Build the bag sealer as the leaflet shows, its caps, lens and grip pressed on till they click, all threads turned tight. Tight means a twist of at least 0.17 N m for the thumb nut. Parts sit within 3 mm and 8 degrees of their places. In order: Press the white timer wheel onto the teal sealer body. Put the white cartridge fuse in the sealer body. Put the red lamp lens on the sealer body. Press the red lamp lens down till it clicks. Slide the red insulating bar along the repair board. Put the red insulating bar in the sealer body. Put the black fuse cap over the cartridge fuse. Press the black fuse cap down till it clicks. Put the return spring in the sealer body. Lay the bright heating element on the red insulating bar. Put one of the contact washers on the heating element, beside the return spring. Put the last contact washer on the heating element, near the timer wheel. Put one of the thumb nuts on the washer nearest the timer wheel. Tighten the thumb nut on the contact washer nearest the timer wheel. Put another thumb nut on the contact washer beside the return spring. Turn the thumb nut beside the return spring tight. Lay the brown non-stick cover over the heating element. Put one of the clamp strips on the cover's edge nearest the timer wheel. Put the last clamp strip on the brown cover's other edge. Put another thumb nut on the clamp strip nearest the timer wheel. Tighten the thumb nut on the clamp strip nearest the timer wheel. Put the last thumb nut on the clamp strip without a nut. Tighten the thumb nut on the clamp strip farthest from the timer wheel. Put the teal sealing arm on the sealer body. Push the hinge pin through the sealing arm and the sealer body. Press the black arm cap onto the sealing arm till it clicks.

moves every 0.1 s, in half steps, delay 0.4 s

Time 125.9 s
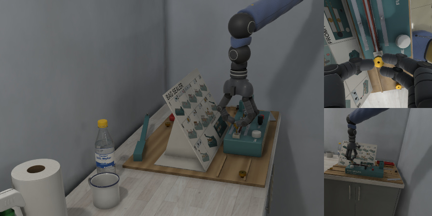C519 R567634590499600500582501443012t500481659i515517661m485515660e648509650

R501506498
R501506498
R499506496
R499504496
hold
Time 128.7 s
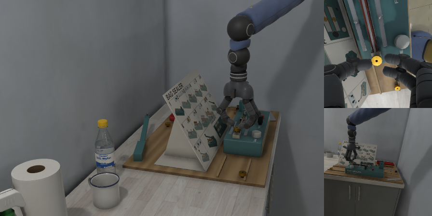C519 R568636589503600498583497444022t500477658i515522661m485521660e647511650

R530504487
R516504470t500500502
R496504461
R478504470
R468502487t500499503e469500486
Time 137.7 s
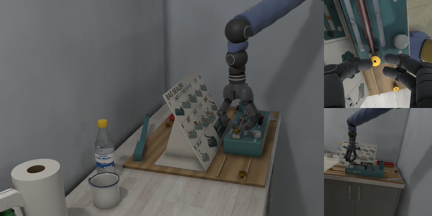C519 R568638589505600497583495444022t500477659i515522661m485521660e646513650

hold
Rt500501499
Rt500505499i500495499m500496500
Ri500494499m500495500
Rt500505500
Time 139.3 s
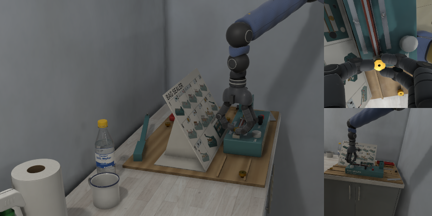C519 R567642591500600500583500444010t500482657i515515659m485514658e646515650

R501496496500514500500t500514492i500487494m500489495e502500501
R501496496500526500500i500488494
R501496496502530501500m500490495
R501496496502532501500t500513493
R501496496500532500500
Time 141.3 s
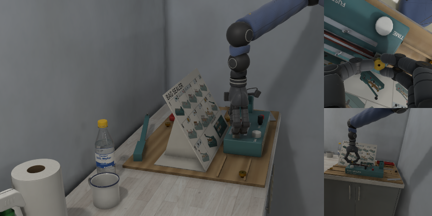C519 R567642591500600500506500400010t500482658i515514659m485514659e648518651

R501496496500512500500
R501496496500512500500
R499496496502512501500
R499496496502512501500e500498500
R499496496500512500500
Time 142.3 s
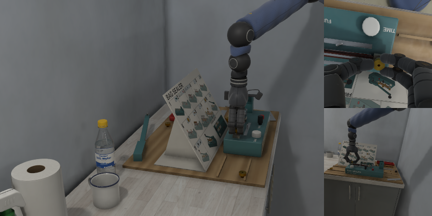C519 R567642591500600500475500403010t500481658i515513659m485515660e647515651

R499496496502520501500
R501496496502528501500
R501498496500524500500
R501498498500516500500
R499496497500512500500i500493496m500490495
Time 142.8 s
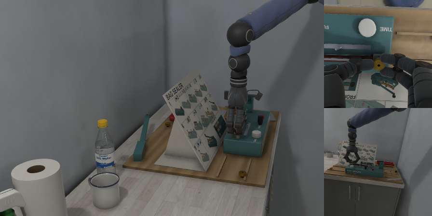C519 R567642591500600500464500407010t500481658i515513659m485515660e647516651

R499496496500512500500
R499498496500512500500
R499498496501512498500
R499496496503514499500e496496499
R499496496502512501500
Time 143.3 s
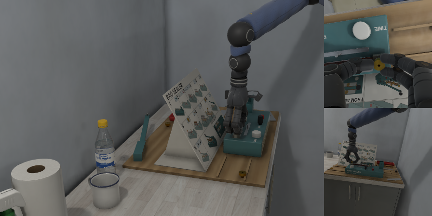C519 R567642591500600500449500414010t500481658i515513659m485515660e648518651

R501498496500496500500
hold
hold
hold
hold
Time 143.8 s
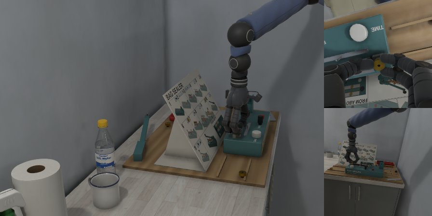C519 R568642591500600500442500419010t500481658i515513659m485515660e648517651

Rt500507497i500496498m500494497
Rt500501500i500499500m500499500
Rt500499500i500501500m500501500
R501498498500500500500t500497500i500503500m500502500
Rt500497500i500504500m500503500
Rt500496500i500504500m500504500
Ri500503500
Rt500499499i500503499
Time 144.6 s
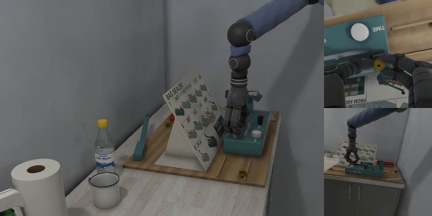C519 R568642590500600500444500417012t500480659i515514660m485517660e648517651

Ri500501500
R499496496t500501500i500502500
R499486496
R498466499500502500500i500502501e503466497
R489446509500508500500t500497501i500505501m500504500e503444492
R472428529500518500500e508446494
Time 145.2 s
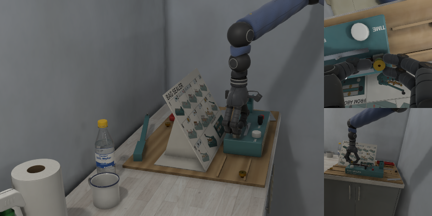C519 R568642591500600500444500417021t500476658i515519659m485521660e648517651

R458420545500526500500e510454495
R450416555500530500500t500499500e499432483
R448416556501532498500e492428479
R446412554501532498500e492442480
R447414552502530501500e489438475
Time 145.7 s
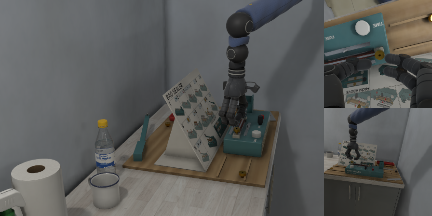C519 R564632594500600500439500421026t500475659i515523660m485524660e648508650

R448414555502532501500e488438473
R448414556502532501500e485456476
R445420558502534501500e476456471
R441430563500536500500e466454463
R433440569502538501500e455470464
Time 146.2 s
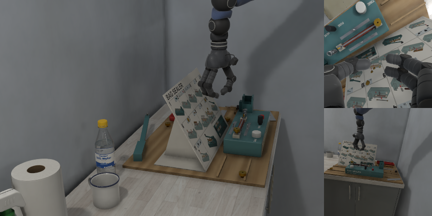C519 R550609609500600499419500442029t500474659i515525660m485525660e648489644

R429458574502542501500e444500471
R427474579502544501500e433520474
R427490581502546501500e423532470
R425498581502546501500e414536461
R426510577504546501500e403534449
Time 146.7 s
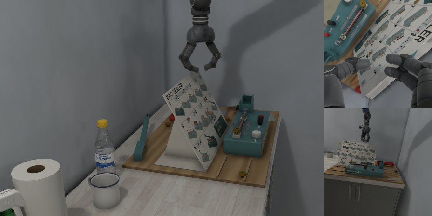C519 R534590627500600499404500472029t500474659i515525660m485525660e641477636

R429526574504544501500e398550445
R440550560504536501500e408572455
R461584542504524501500
R480606523504512501500
R496616507504504501500
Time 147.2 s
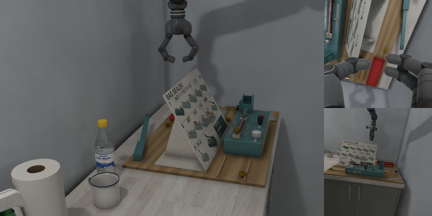C519 R516587648501600498401501510029t500474659i515525660m485525660e620482626

R503616499
R504616495
R502614494
R502614494
R502606494
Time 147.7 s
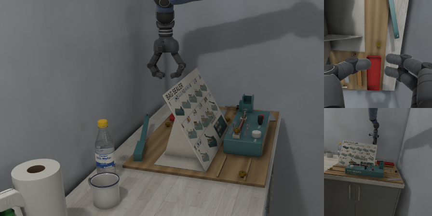C519 R503610661501600499406501534029t500474659i515525660m485525660e606501621

R503594497
R503572497
R503550497
R501528496
R502510494
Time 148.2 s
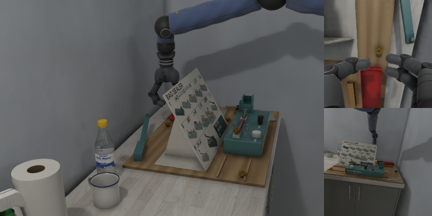C519 R503641660501600500406501534029t500474659i515525660m485525660e603521623

hold
R503496497
hold
hold
hold
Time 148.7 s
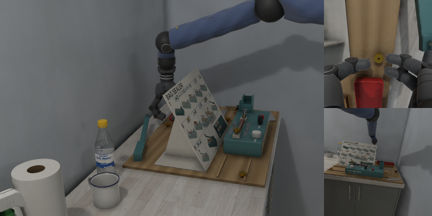C519 R503654660500600500406500534029t500474659i515525660m485525660e602530622

R504496495
hold
hold
hold
R501516496
R501532496
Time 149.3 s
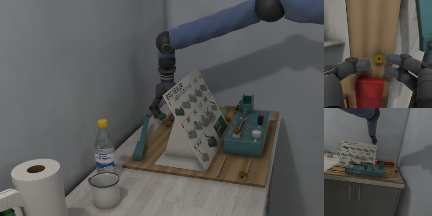C519 R504654660500600500406500534029t500474659i515525660m485525660e602530623

R501536496
R501526498
R504514495
hold
hold
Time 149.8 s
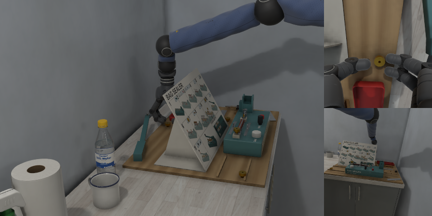C519 R504658660500600500406500534029t500474659i515525660m485525660e601533622

R501496496t500505500i500495500m500496500
Rt500506500m500495500
Ri500495500m500495500
Rt500503500i500495500m500495500
Rt500502500m500496500
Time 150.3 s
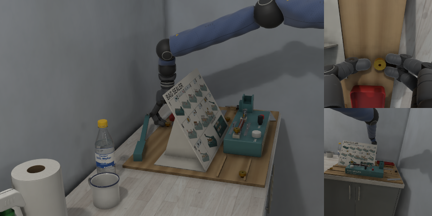C519 R504662660500600500406500534028t500474659i515525660m485525660e601536621

Rt500503500
Rt500499499i500499499m500500499
Rt500501498i500498498m500499498
Ri500497498m500498498
Rt500504498i500496499m500496499
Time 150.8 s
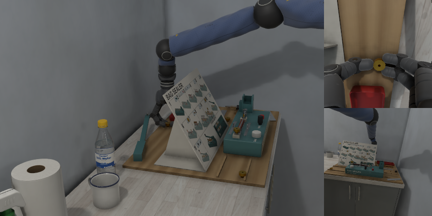C519 R504662660500600500406500534016t500480659i515518661m485518660e601536621

hold
Rt500504499
Ri500497499m500497499
R503492497t500504499
R505476497m500496499
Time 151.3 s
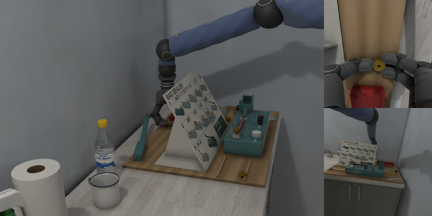C519 R504662660500600500406500534013t500480658i515516660m485517659e601536621

R509456503t500503499m500497499
R527436520
R548426535t500502499
R556420546500498500500i500498499
R560420549m500498499
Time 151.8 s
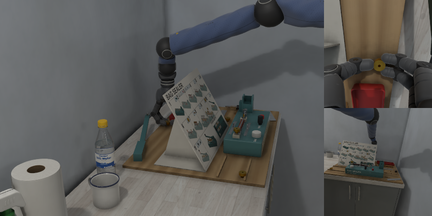C519 R504659660500600500406500534012t500481658i515516660m485517660e602535622

R560418547498498499500t500502499
R558416547
R560416547499498497500e535452516
R561420543t500501500
R572424536501498498500
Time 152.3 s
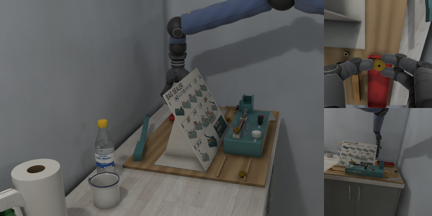C519 R517639672499600501406499533013t500481658i515516660m485517660e615521633

R584432526
R596448509500496500500
R602466490498494499500t500502499i500499500
R608484472499494497500e600482535
R604494460499496497500e597488530
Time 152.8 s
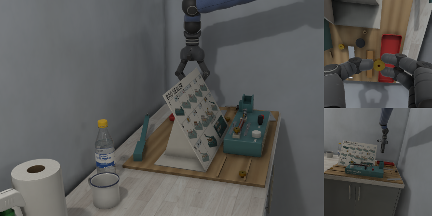C519 R534618684500600500405500531013t500480659i515516660m485516660e632506641

R597504450499496497500e594500527
R590514439499496497500e587508523
R576528424498496499500m500499500e570516519
R558538414498496499500e550522514
R539546408e524526510
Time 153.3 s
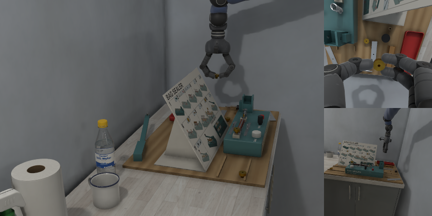C519 R562613679499600500404499527013t500480659i515516660m485516660e663498652

R524550403499498497500e508526507
R516552402e498526506
R515552404498498499500e490530505
R516546415e492530506
R513538428499498502500e492526504
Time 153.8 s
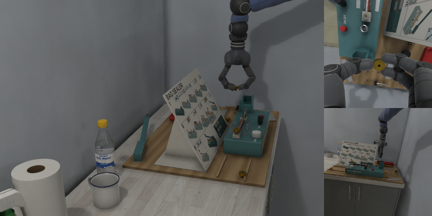C519 R578621661500600501403499524014t500480659i515516660m485517660e681501657

R509526446t500501499e491518501
R506516462498498499500
R502506480
Rt500502499m500498499
hold
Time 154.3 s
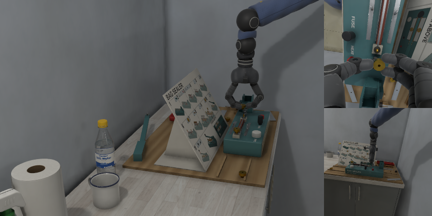C519 R582636636500600501402500522014t500480659i515516660m485517660e680506658

hold
hold
hold
R499496497
hold
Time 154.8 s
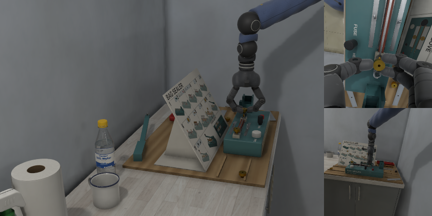C519 R583637633500600500402500521014t500480658i515516660m485517660e678508658

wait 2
R501500498
R499504497499500502500
R499506496
R501506496
R501506496
R499506497
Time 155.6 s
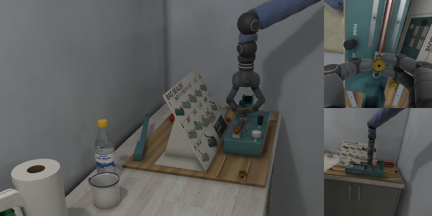C519 R582638633500600500402500521014t500480658i515516660m485517660e678508658

R499506497
R501506496
R501504496
hold
hold
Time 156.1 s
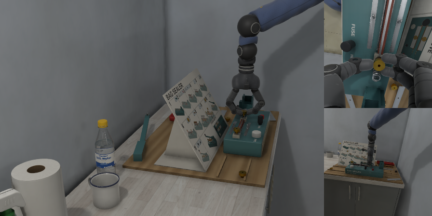C519 R582640633500600499402500521014t500480658i515516660m485517660e678509658

Rt500501500
Rt500501500i500499500m500499500
Rt500499500i500501500m500501500
Rt500497500i500503500m500503500
Rt500496500i500504500m500504500
hold
R501498496t500499500i500504500m500503500
hold
R501492498t500501500i500502500
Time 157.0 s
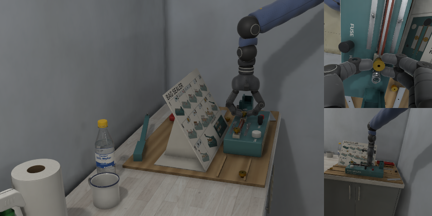C519 R582642633499600499402500521016t500479659i515517660m485517660e678510658

R501480498
R501472496
R501472496
R496480499501500503500
R485490499503500509500e510500501
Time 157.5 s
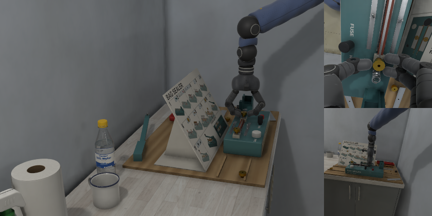C519 R582641633499600499402500521022t500477659i515522660m485521660e678510658

R483498501504500512500e512504502
R490504499
R494506494
R487504481
R477504480
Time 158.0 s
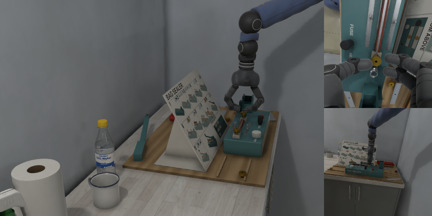C519 R580637633495600501402495521022t500477659i515522660m485522660e680508658

R470504494
R475502513
R491502527t500499502
R511502531e520506504
R527502521e532504506
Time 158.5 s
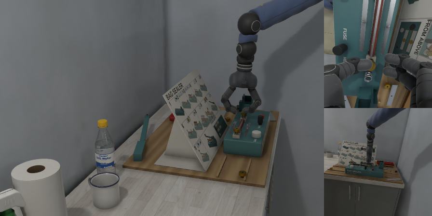C519 R576638631494600501402494521022t500477657i515522660m485522660e677509658

R533502502t500498503e532506506
R528502480t500497503e522508505
R513502466t500496504e504504501
R493502464t500495504
R478502472t500494504
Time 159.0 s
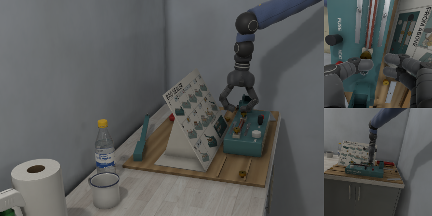C519 R577638637494600501403493521020t500479657i515522660m485522660e678509658

R471504492
R475504513
R491506528t500497503
R508506532
R529506522t500498503
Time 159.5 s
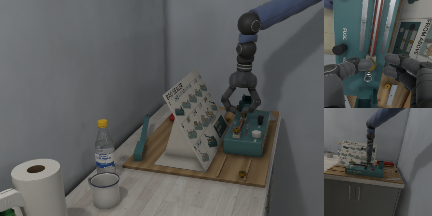C519 R576637631494600502402494521022t500477658i515522660m485522660e677509658

R535504503e534502505
R529504482
R515504467
R493504464
R478504472t500495503
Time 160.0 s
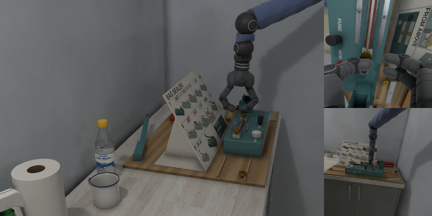C519 R577638637494600501403494522021t500478658i515522660m485522660e678509658

R472504491t500495503
R475506511
R491506528
R508506532t500499502e520504504
R527506521t500499502
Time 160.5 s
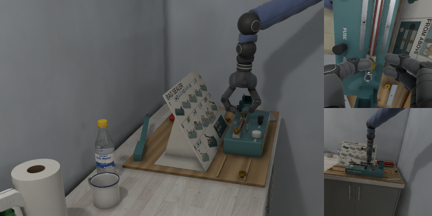C519 R577638631494600502402493521022t500477659i515522660m485522660e677509658

R534506505t500499503
R529504482
R515504467
R493504464t500495504
R478504472
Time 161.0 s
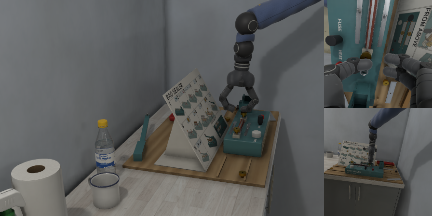C519 R576638637494600501403494522021t500478658i515522660m485522660e678508658

R470504490t500495503
R475506511
R491506528e502502501
R510506533
R527506521
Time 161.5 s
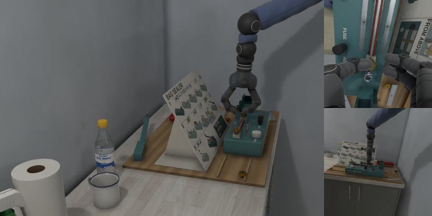C519 R577638631494600502402494521022t500477659i515522660m485522660e677509658

R533506502t500498503
R529504482
R515504467
R493504464t500495504
R478504472t500494503
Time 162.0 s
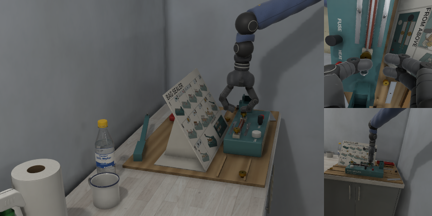C519 R576638637494600501403494522021t500478658i515522660m485522660e678509658

R471504492t500495503
R475506511e484504499
R491506527e501506503
R510506533e522506505
R528506524t500499502
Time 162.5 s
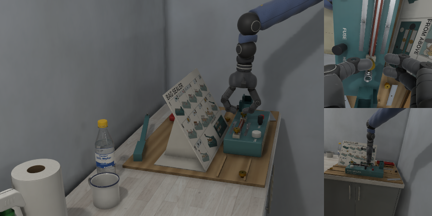C519 R576638631494600501402494521023t500476659i515522660m485522660e677509658

R534506505
R527504482
R513504466
R494504462
R478504472
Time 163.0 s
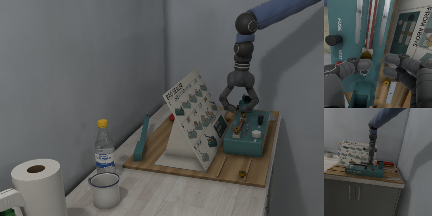C519 R577638637494600501403494522022t500477658i515522660m485522660e678509658

R471504492t500496504
R475504513
R491506528e502502501
R510508533t500499502
R527506521t500499502
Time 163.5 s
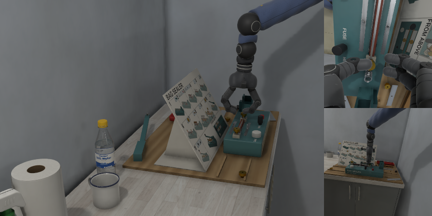C519 R576638631494600501402494521023t500476659i515522660m485522660e677509658

R532506504
R529504482
R515504467t500495503
R494504462
R483504467t500494503
